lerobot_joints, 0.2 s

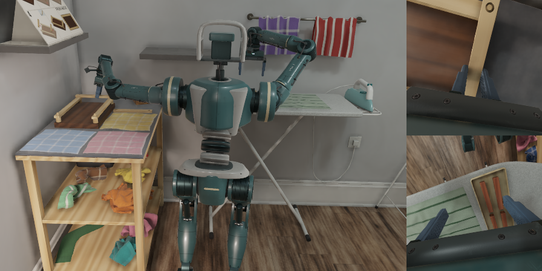R joints 143 35 -111 97 -47 97 -123, 388 -151 251, 0 0 -100, 0 100 0, 110. L joints 77 74 -51 53 -124 102 67, 399 715 75, -2 27 -96, 100 10 0, 25. Torso joints 243. Base. Camera -1487 -74 660, 92 8 -39, 10 -99 3
{"right_j1.pos": 143.4, "right_j2.pos": 34.5, "right_j3.pos": -111.3, "right_j4.pos": 97.0, "right_j5.pos": -46.6, "right_j6.pos": 97.2, "right_j7.pos": -123.2, "right_grip.pos": 100, "left_j1.pos": 76.6, "left_j2.pos": 73.6, "left_j3.pos": -50.8, "left_j4.pos": 53.0, "left_j5.pos": -124.5, "left_j6.pos": 102.4, "left_j7.pos": 66.5, "left_grip.pos": 23, "t1.pos": 243.3, "forward.pos": 0.0, "left.pos": 0.0, "turn_left.pos": 0.0}

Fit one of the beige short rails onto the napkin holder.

{"right_j1.pos": 143.4, "right_j2.pos": 34.4, "right_j3.pos": -111.3, "right_j4.pos": 96.8, "right_j5.pos": -46.6, "right_j6.pos": 97.3, "right_j7.pos": -123.2, "right_grip.pos": 100, "left_j1.pos": 77.5, "left_j2.pos": 72.8, "left_j3.pos": -51.0, "left_j4.pos": 51.4, "left_j5.pos": -125.0, "left_j6.pos": 103.1, "left_j7.pos": 65.4, "left_grip.pos": 10, "t1.pos": 243.2, "forward.pos": 0.0, "left.pos": 0.1, "turn_left.pos": 0.0}
